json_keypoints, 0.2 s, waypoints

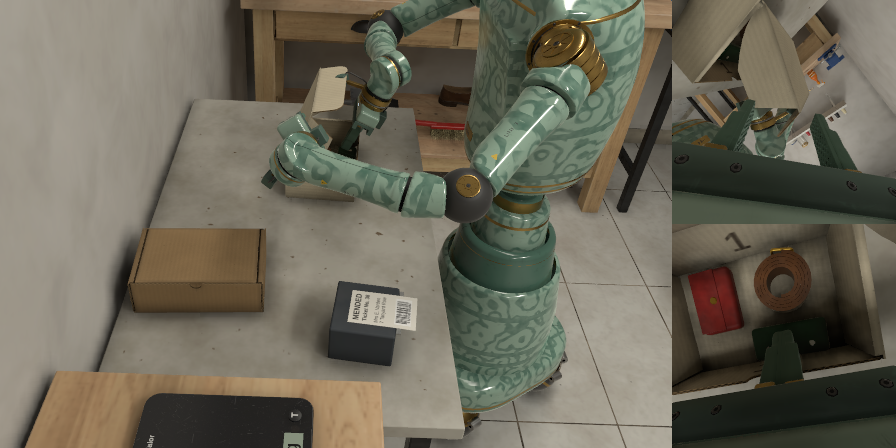R 430 -26 59, 40 -4 -91, -11 -99 -1, 0. L 523 162 200, -13 -94 -32, 53 -34 77, 64. Base. Camera 555 1323 911, -6 -78 -63, -100 5 5
{"right": {"points": [381.0, -21.4, 169.1, 430.7, -16.2, 59.5, 428.5, -36.1, 59.4]}, "left": {"points": [538.5, 274.0, 238.6, 545.2, 147.3, 232.1, 500.5, 175.8, 167.5]}, "base": [0.0, 0.0, 0.000]}

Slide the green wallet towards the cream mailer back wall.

{"right": {"points": [389.1, -22.7, 148.5, 439.1, -17.1, 39.1, 436.9, -37.0, 38.9]}, "left": {"points": [538.5, 274.2, 238.6, 545.2, 147.5, 232.1, 500.5, 176.0, 167.5]}, "base": [0.0, -0.1, 0.000]}
